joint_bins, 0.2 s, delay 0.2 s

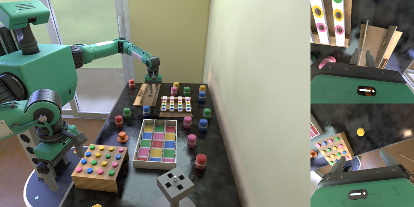R joints 113 71 -101 109 101 -98 38, 509 -414 241, 0 0 -100, 0 -100 0, 110. L joints 82 72 -90 109 86 -84 -44, 520 410 70, 0 -1 -100, -99 -15 0, 23. Torso joints 478. Base. Camera 873 -715 684, -25 82 -51, 96 28 -4

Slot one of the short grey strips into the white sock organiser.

128 128 128 128 128 128 128 255 124 127 127 127 125 133 128 53 128 128 128 128
